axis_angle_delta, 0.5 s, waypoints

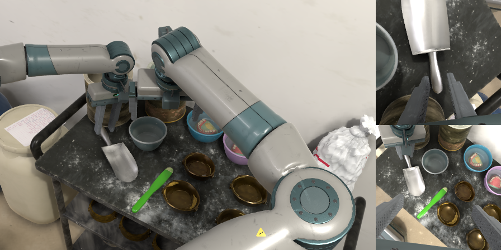R 651 -143 314, 32 20 -93, 53 -85 0, 128. L 740 100 57, -12 14 -98, -84 51 18, 33. Camera 39 -443 961, 66 26 -70, 46 -88 10

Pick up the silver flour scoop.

right position: 0.0 0.1 0.0; rotation: -0.96 0.07 0.28 0.1
left position: 0.1 0.1 -3.6; rotation: 0.61 -0.67 -0.43 1.0
